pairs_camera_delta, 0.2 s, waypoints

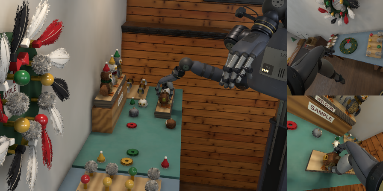R 114 2 1861, -4 93 37, -90 -19 39, 45, tips 15 13 124, 24 74 125, 6 73 125, -10 43 56, -22 42 51. L 265 -48 954, -5 93 37, 79 -19 59, 96, tips 15 12 123, 21 -106 124, 4 -106 125, -13 -107 122, -28 -104 102. Base. Camera 775, 5 -93 -37

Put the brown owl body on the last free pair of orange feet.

R: position x=-1 y=+12 z=+3 rotation rx=-0.4 ry=+0.7 rz=+0.1 grip=-16 thumb thumb_x=+2 thumb_y=+24 thumb_z=-4 index index_x=-1 index_y=-12 index_z=-2 middle middle_x=+0 middle_y=-11 middle_z=-3 ring ring_x=+0 ring_y=-1 ring_z=+0 little little_x=+1 little_y=-1 little_z=+1 | L: position x=+0 y=+1 z=-1 | base forward=+0 left=+0 turn_left=+0.0
